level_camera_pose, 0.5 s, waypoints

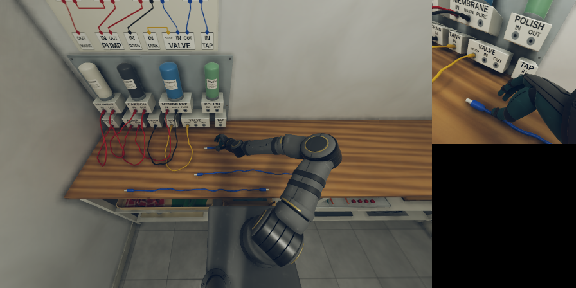R 5 671 524, -47 86 17, -2 -20 98, 26, tips 13 20 105, 21 59 106, 5 58 105. Base. Head 0 52. Camera 1538, 0 79 61, 100 0 0
R501668381453586517498480598026t500500500i500500500m500500500 B500500500 E500500

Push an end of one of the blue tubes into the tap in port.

R496671381452586516496480598023t500502500i499498500m500498500
